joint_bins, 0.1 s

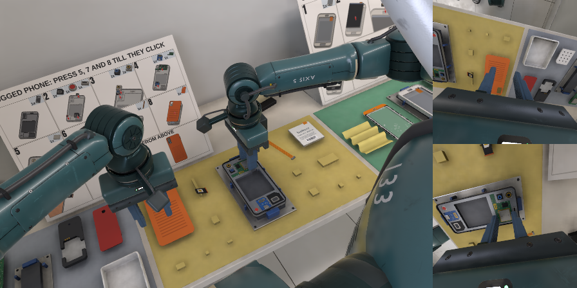R joints 75 14 -87 82 -104 87 -19, 479 -17 864, 0 0 -100, 100 -6 0, 28. L joints 91 55 -97 115 88 -85 55, 410 223 932, 0 0 -100, 9 100 0, 39. Torso joints 392. Base. Camera 39 223 1422, 66 -26 -70, -47 -87 -13

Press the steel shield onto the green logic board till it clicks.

128 128 128 127 128 128 128 65 128 128 128 128 128 128 128 89 128 128 128 128
